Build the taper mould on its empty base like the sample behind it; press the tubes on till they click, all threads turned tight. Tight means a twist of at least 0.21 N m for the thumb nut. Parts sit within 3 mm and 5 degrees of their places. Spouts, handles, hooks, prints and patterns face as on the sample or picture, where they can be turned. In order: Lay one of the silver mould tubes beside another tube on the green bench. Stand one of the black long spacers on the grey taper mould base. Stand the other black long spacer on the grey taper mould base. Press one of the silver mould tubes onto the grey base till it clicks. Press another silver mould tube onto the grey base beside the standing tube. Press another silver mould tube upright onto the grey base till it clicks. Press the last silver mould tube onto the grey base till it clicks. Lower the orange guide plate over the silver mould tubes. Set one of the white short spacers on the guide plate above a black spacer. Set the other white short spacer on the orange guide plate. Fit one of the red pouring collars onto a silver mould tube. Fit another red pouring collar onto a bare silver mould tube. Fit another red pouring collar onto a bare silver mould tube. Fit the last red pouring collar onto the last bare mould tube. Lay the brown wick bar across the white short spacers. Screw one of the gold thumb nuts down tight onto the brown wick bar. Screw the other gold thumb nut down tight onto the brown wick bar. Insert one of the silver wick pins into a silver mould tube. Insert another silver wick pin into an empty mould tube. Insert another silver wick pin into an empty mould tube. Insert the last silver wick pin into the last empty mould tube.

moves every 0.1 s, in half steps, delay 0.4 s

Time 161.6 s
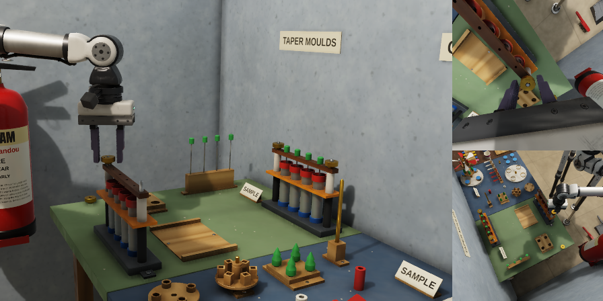C512 R436566511500600500404500474038e346501502

R500500500500424500500
R500498500500464500500
R500500500
hold
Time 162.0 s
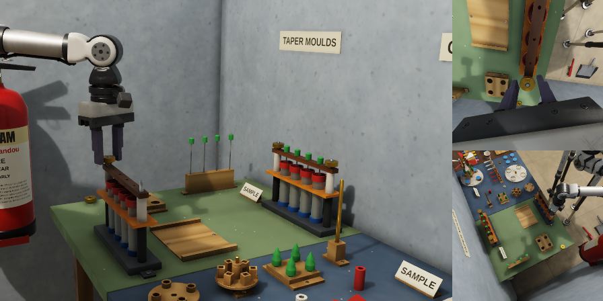C512 R436566511500600500454500411038e346500501

R500500500500500500500
R500500500
hold
hold
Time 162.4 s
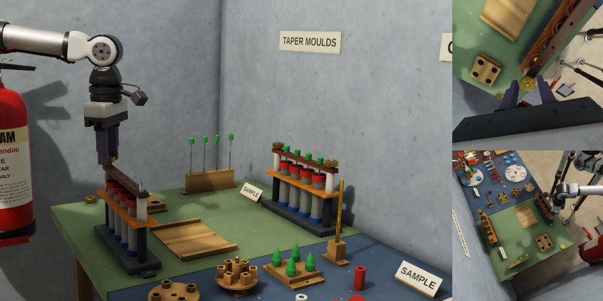C512 R436565511500600500478500402038e347497500

R500500500500546500500e497526510
R500500500500592500500
R500500500500616500500
R500500500500616500500
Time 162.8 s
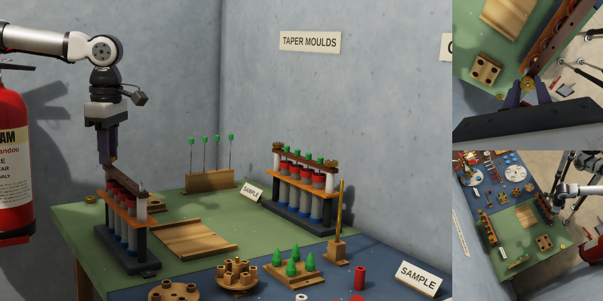C512 R436565511500600500478500402029e347497500

R500500502500616500500
R500500502500618500500e501542512
R500500502502618500500
R500500502502618500500
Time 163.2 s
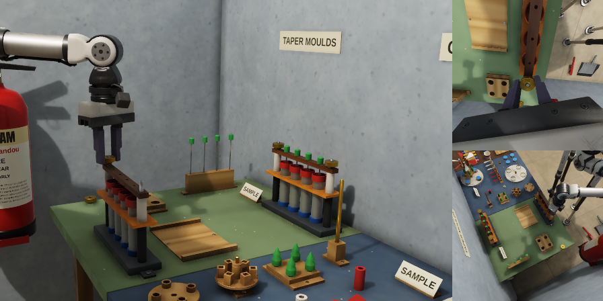C512 R436566510500600499420500440029e346506503

R500500502502618500500
R500500502500618500500
R500500502502618500500e505536509
R500500502502618500500
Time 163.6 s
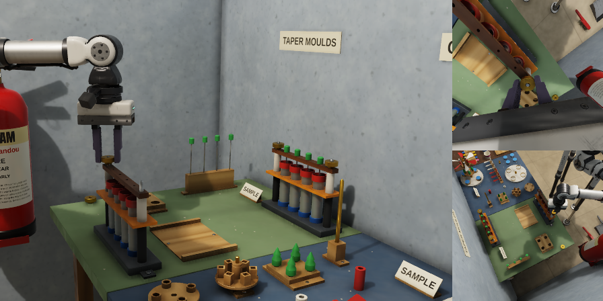C512 R436566510500600499402500518029e346513505

R500500502502618500500e502500500
R500500502502616502500
R500500502502616500500
R500500502502618500500e502500500
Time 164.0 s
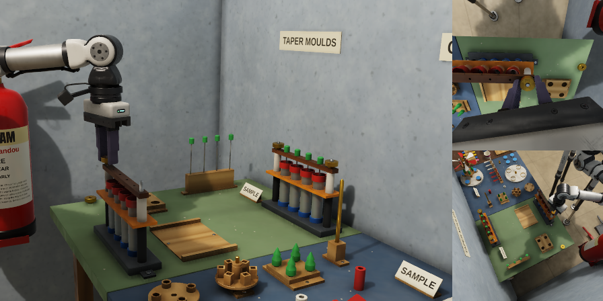C512 R436566510501600499447501585029e346520507

R500500502502618500500e499482496
R500500500502618500500
R500500500502618500500e504510502
R500500500502618500500e500490498
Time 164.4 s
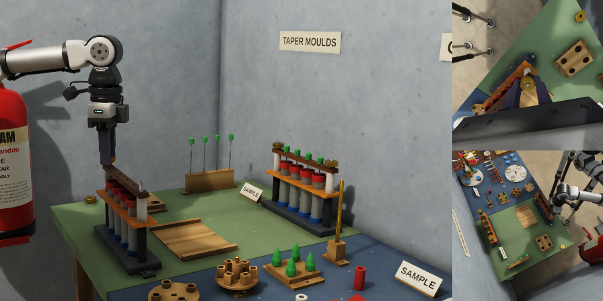C512 R436566510500600499526501597029e347521507

R500500500502618500500
R500500500502618500500
R500500500500618500500e496494498
R500500500500618500500
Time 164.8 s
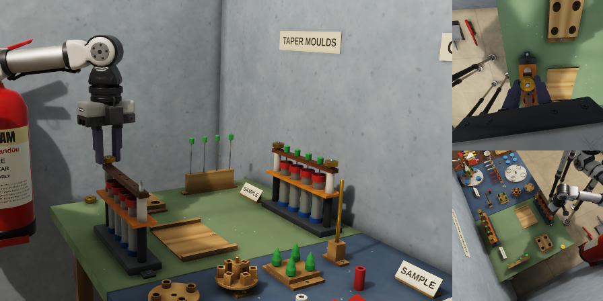C512 R436566511500600499588500547029e347520507

R500500500502618500500
R500500500500618500500
R498500500500618500500
R498500500500612500510
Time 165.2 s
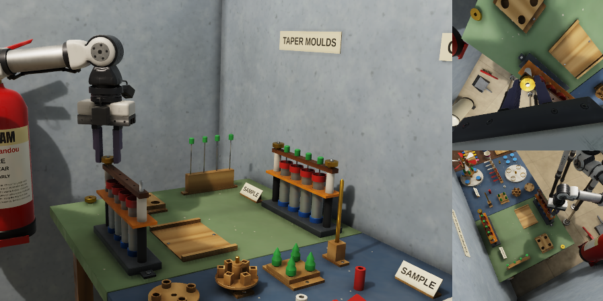C512 R436566511500600499594500467029e347519507

R498500500500576500509
R498500502500528500500
R500500500500464500500e498484498
R502500500500414500500e493440489
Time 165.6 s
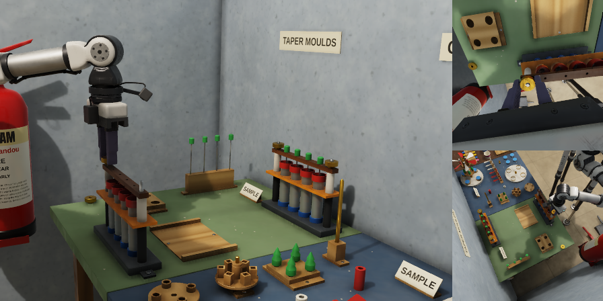C512 R436566510500600499541499409029e347525508

R502500498500388500500e490424485
R500500500500382500500
R500500500500382500500
R500500500500382500500
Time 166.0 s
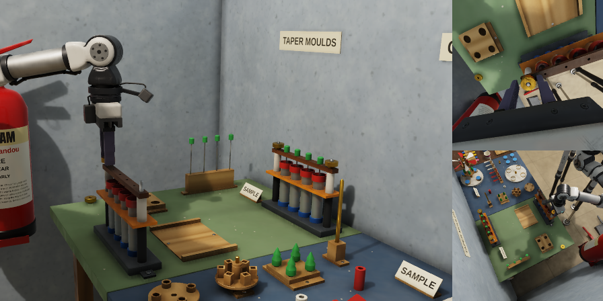C512 R436566511500600499553499415038e347521507

R500500500500382498500
R500500500500382498500e497482494
R500500500498382498500
R500500500498382500500
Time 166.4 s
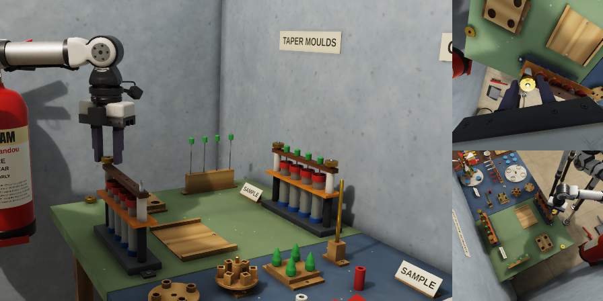C512 R436566511500600500598500481038e346511505

R500500500500382500500
R500500498500382500500
R500500500500382498500e501476490
R500500500500382498500e498510502
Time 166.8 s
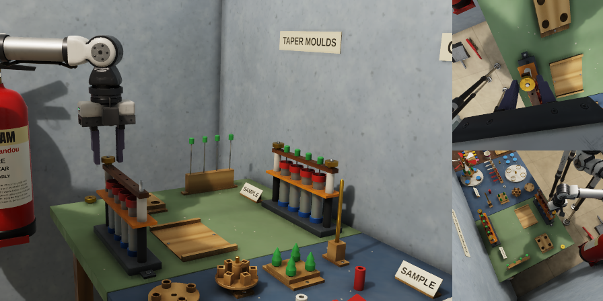C512 R436566511500600499580500560038e346506503

R500500500500382500500
R500500500500382500500e502504502
R500498500500382500500e500504502
R500500500500382498500e498502500
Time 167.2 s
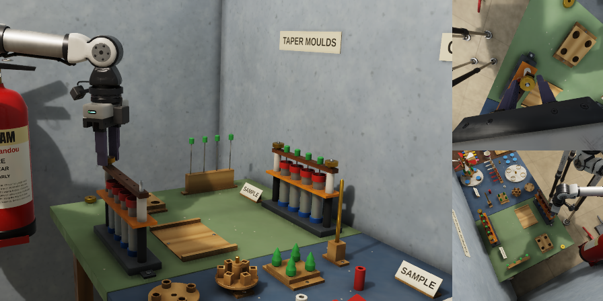C512 R436566511500600500510500599038e346501502

R500500500500382498500e500502500
R500500500500382500500
R500500500500382500500e502500500
R500500500500382500500e500504502
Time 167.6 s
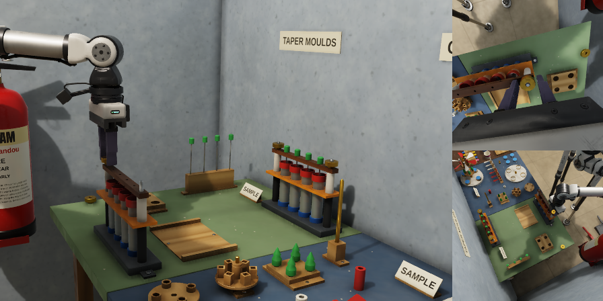C512 R436566511500600500434500575038e346502502

R500500500500382498500e498502500
R500500500500382498500e500502500
R500500500500382500500
R500500500498382500500e502498500
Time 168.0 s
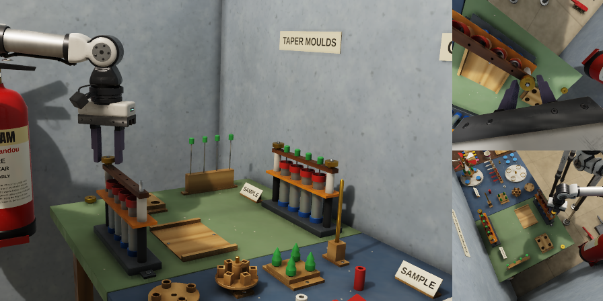C512 R436566511500600500400500502038e346502502

R500500500500382500500e500498500
R500500500500388500481
R500500500500424500500
R500498500500464500500
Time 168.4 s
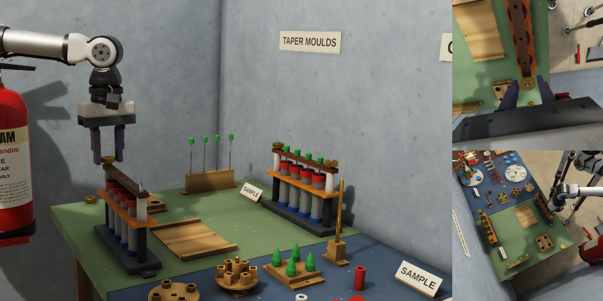C512 R436566511500600499431499428038e346500501

R500500500500490500500
R500500500
hold
hold
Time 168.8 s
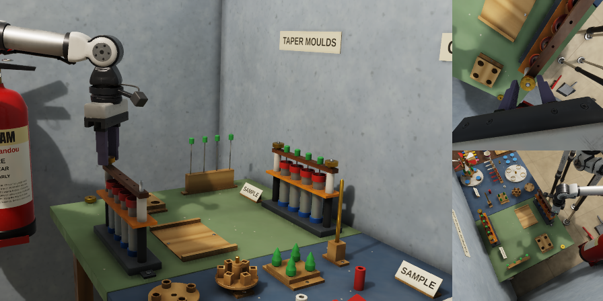C512 R436566511500600499479499402034e347498500

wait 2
R500502500500546500500e497526510
R500502500500592500500
R500502500500616500500
R500502500500618500500
R500500502500618500500
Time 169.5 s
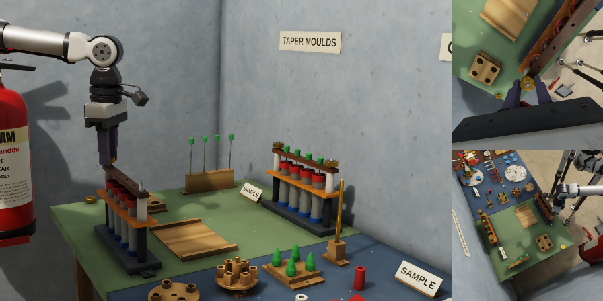C512 R436566511500600499478499402029e347499501

R500500502500618500500e501542512
R500500502500618500500
R500500502502618500500
R500500502502618500500
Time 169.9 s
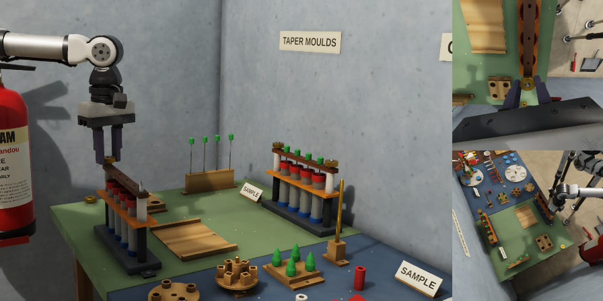C512 R436566510500600499415500447029e346507503

R500500502502618500500e507540511
R500500502502618500500
R500500502502618500500
R500500502502620502500e500496500
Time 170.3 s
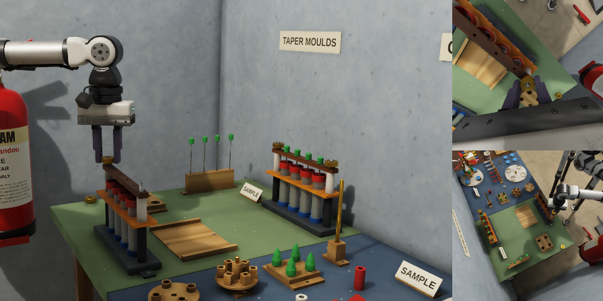C512 R436566510500600499404500526029e346515505

R500500502502620502500e498488498
R500500502502618500500
R500500502502618500500e500500500
R500500502502618500500e498490498
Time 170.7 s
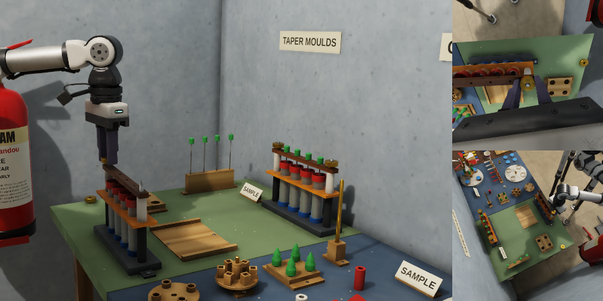C512 R436566510501600499454501589029e347520507

R500500502502618500500
R500500502502618500500
R500500500502618500500e496492498
R500500500502618500500
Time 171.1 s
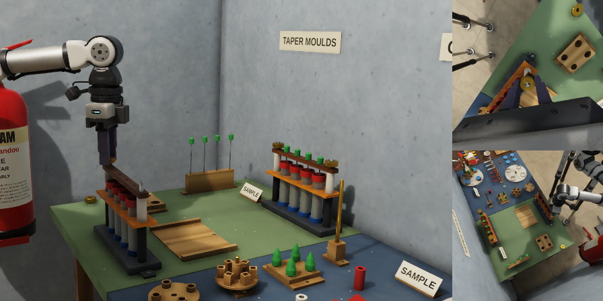C512 R436566510500600499535501594029e347519507

R500500500502618500500
R500500500500618500500e498500500
R500500500500618500500e496488498
R500500500500618500500
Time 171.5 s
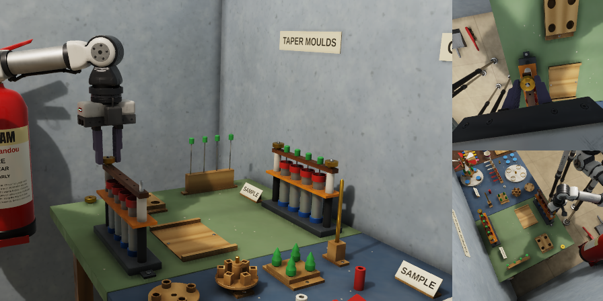C512 R436566511500600499592500538029e347519507

R500500500500620500500
R498500500500620500500
R498500500500612500510
R498500502500576500509
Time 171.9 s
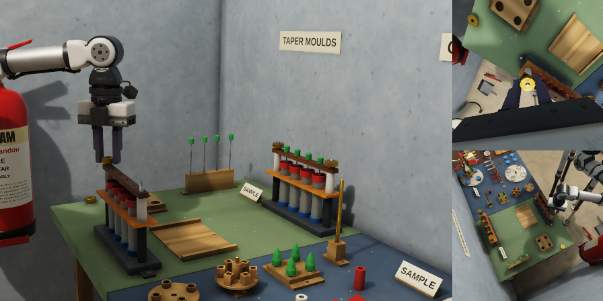C512 R436566511500600499591500458029e347520507

R498500502500528500500
R500500500500464500500
R502502498500414500500
R500502500500388500500
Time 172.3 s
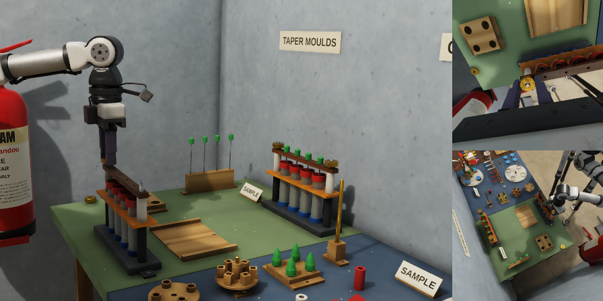C512 R436566510500600499533499406029e348525508

R500500500500382500500
R500498500500382500500
R500500500500382498500
R500500500500382498500
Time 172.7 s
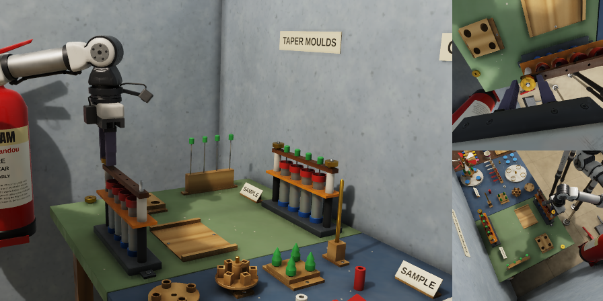C512 R436566511500600499561499421038e347522507

R500500500500382498500e499462490
R500500500498382500500
R500500500498382500500
R502498500500382498500
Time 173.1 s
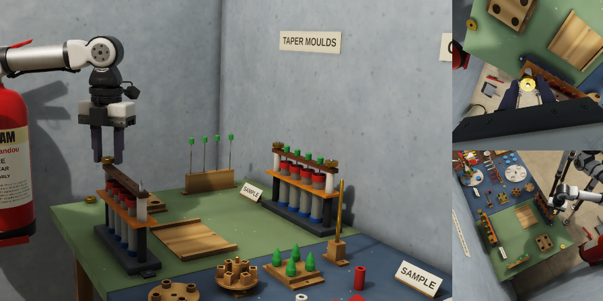C512 R436566511500600500600500491038e346516506

R500500498500382500500
R500500498500382500500
R500500500500382500500
R500500500500382498500e499488494
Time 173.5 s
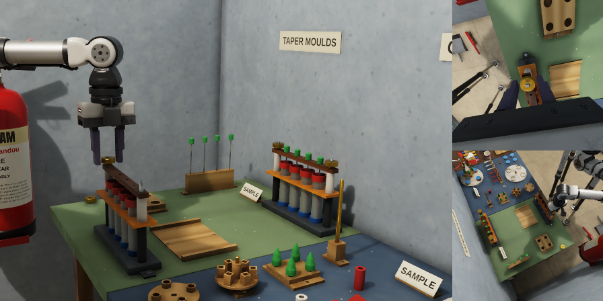C512 R436566511500600499574500568038e346508504

R500500500500382498500e498496498
R500500500500382498500e498506502
R500500500500382500500e500498500
R500500500500382500500e500500500
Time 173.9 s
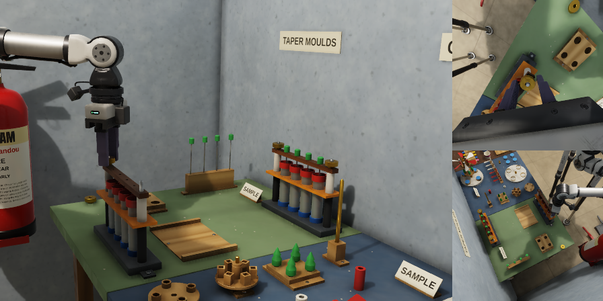C512 R436566511499600500500500600038e346501502

R500500500500382500500e500504502
R500500500500382498500
R500500500500382498500e500498498
R500500500500382500500e500500500
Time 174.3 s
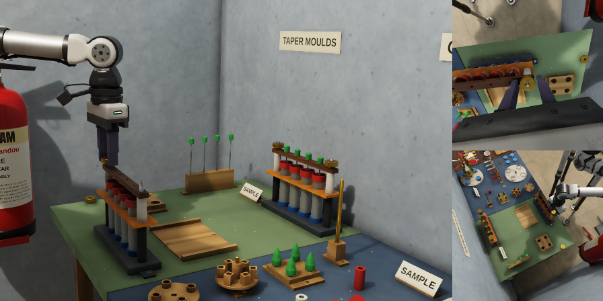C512 R436566510500600500426500568038e346502502

R500500500498382500500e502500500
R500500500500382500500e500504502
R500500500500382500500
R502500500500382500500
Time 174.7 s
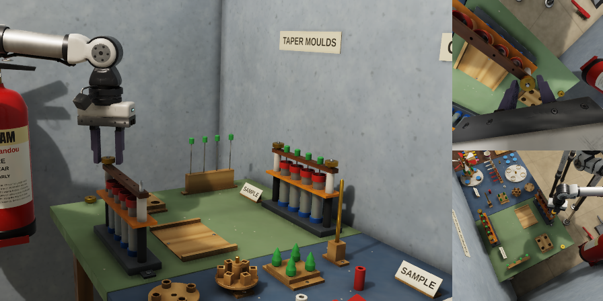C512 R436566511500600500400500492038e346502502

R500500500500388500480e504462486
R500500500500424500500
R500500500500464500500
R500500500500488500500
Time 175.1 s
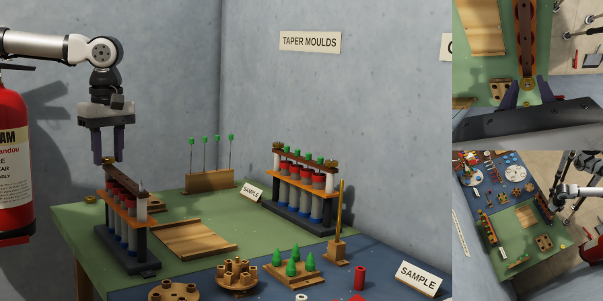C512 R436566511500600499439499421038e347498501

hold
hold
hold
hold
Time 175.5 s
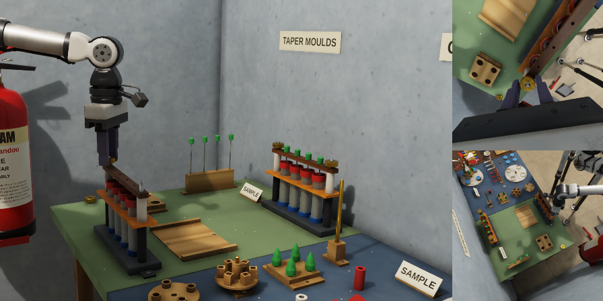C512 R436566511500600499480499402027e347495499

hold
R500500500500546500500
R500500500500592500500
R500500500500618500500
R500500500500618500500
R500500500500618500500e496548516
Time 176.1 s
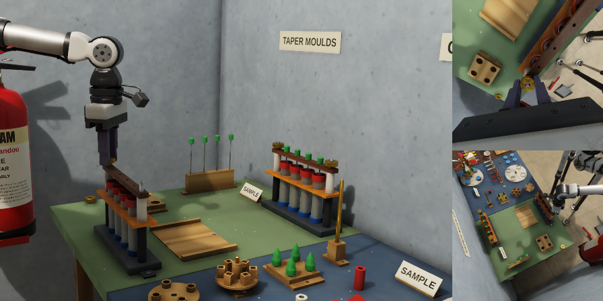C512 R436566511500600499471499404027e347496500

R500500502500618500500
R500500502500618500500
R500500502500618500500
R500500502500618500500
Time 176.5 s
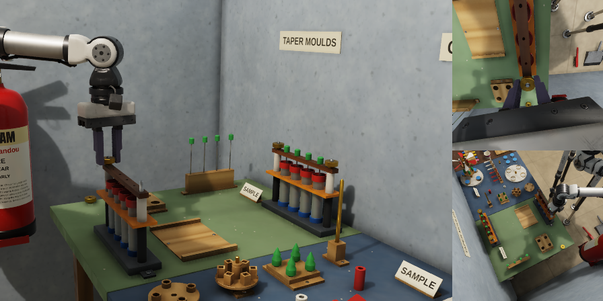C512 R436566510500600499410500456027e346505503

R500500502500618500500
R500500502502618500500e503536508
R500500502502618500500
R500500502502618500500
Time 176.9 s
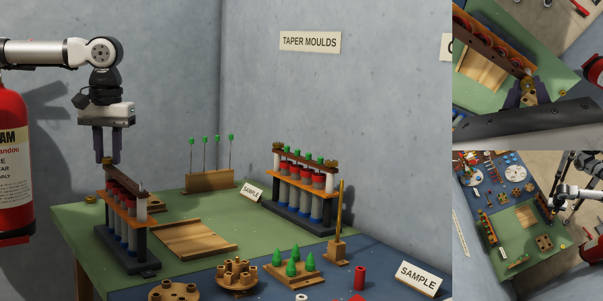C512 R436566510500600499407500536027e346513505

R500500502502618500500
R500500502502618500500e500492498
R500500502502618500500
R500500502502618500500
